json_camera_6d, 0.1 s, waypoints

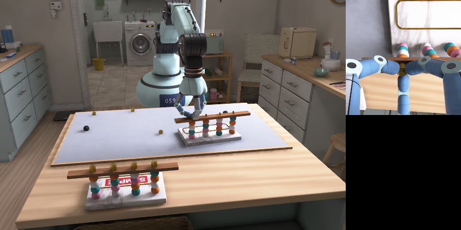R 69 8 1046, 1 93 37, 96 9 -27, 10, tips 0 -15 131, 11 6 131, -10 7 131. Base. Camera 516, -1 -92 -38
{"arm": {"position": [0.069, 0.008, 1.046], "rotation": [0.282, -0.354, 0.892, 0.959, 0.093, -0.266], "gripper": 0.010, "thumb": [0.000, -0.015, 0.131], "index": [0.011, 0.006, 0.131], "middle": [-0.010, 0.007, 0.131]}, "base": [0.000, 0.000, 0.000]}

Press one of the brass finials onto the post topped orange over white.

{"arm": {"position": [0.069, 0.006, 1.045], "rotation": [0.287, -0.367, 0.885, 0.958, 0.098, -0.270], "gripper": 0.000, "thumb": [0.000, -0.008, 0.128], "index": [0.000, 0.000, 0.124], "middle": [0.001, 0.000, 0.124]}, "base": [0.000, 0.000, 0.000]}
